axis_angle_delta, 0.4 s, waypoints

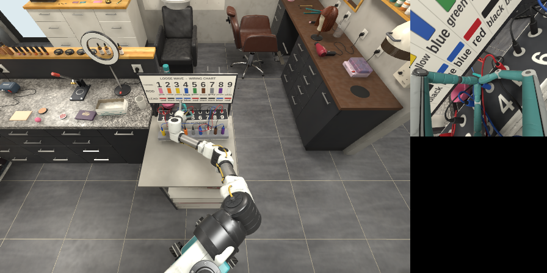R 795 -539 1028, 56 -69 -45, -46 19 -87, 2, tips 0 -8 166, 7 3 166, -6 1 165. Base. Head -42 57. Camera 28 -55 2043, 40 -35 -85, -66 -75 0

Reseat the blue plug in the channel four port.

position: 0.1 -0.1 -0.1; gripper: 0.5; thumb: 0.0 1.4 -0.8; index: -1.7 -0.9 -1.0; middle: 1.5 -0.6 -0.9
base: 0.0 0.0 0.0
head: 0.1 0.0
